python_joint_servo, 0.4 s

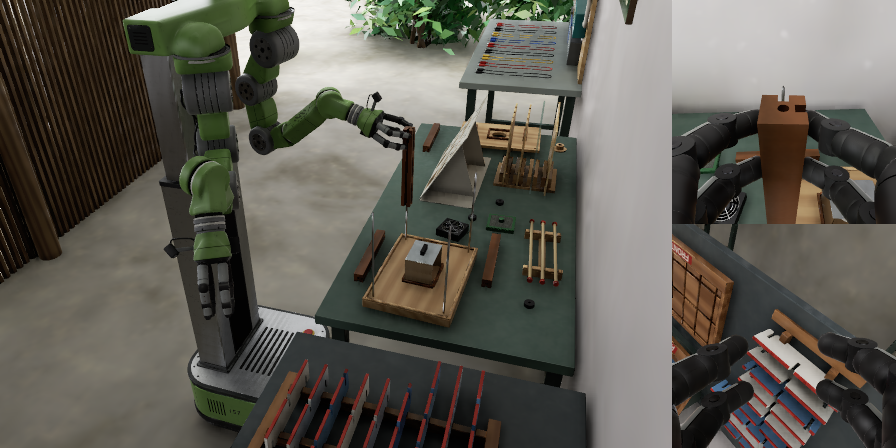R joints 62 -12 73 69 141 117 -39, 328 -666 351, 27 -50 -82, -38 73 -57, 46, tips 18 -31 146, 18 31 147, -18 31 147, -18 -31 147. L joints -15 -33 29 134 149 69 -99, 504 129 381, 95 -7 -31, -8 -100 0, 21, tips 19 17 146, 18 -20 146, -18 -19 146, -18 18 146. Torso joints 739. Base. Camera 851 -1400 1085, -30 79 -54, 94 33 -4
right.servo_j([1.087, -0.217, 1.280, 1.206, 2.462, 2.039, -0.684])
right.gripper.move(0.046)
right.move_thumb(0.018, -0.031, 0.146)
right.move_index(0.018, 0.031, 0.147)
right.move_middle(-0.018, 0.031, 0.147)
right.move_ring(-0.018, -0.031, 0.147)
left.servo_j([-0.259, -0.573, 0.503, 2.331, 2.607, 1.202, -1.735])
left.gripper.move(0.021)
left.move_thumb(0.019, 0.017, 0.146)
left.move_index(0.018, -0.020, 0.146)
left.move_middle(-0.018, -0.019, 0.146)
left.move_ring(-0.018, 0.018, 0.146)
torso.move(0.739)
base.move(0.000, 0.000, 0.000)

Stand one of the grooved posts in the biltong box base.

left.servo_j([-0.259, -0.593, 0.309, 2.233, 2.658, 0.837, -1.529])
left.gripper.move(0.006)
left.move_thumb(0.019, -0.013, 0.129)
left.move_index(0.018, 0.024, 0.118)
left.move_middle(-0.018, 0.025, 0.118)
left.move_ring(-0.018, -0.024, 0.119)
